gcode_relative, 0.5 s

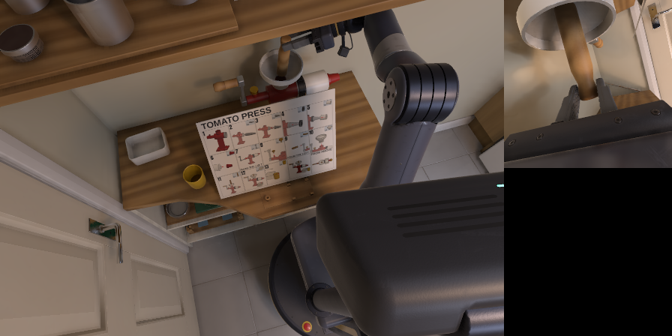R 586 68 376, 23 90 -37, -97 25 0, 28. Base. Camera -21 281 974, 41 -4 -91, -25 -97 -7

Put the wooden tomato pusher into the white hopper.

G91 G1 X1.7 Y7.4 Z-5.8 A-2.0 B0.7 C0.1 S1.2
